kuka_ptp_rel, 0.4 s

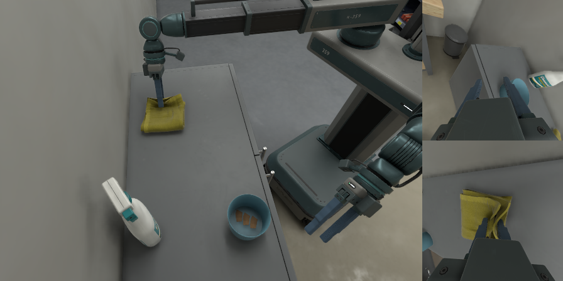R joints 25 160 163 25 -88 5, 760 -384 37, 22 37 -90, -46 -78 -43, 22. L joints 5 2 30 0 -38 53, 668 227 105, 78 7 -62, 55 -55 63, 50. Torso joints 614. Camera 941 200 681, -31 -46 -84, -83 56 0

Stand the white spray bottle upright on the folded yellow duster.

R: GRIP(24.0)
L: PTP_REL {A1 -0.03, A2 -0.2, A3 -0.5, A4 -0.05, A5 0.06, A6 0.05}
SET_torso({t1 7.5})
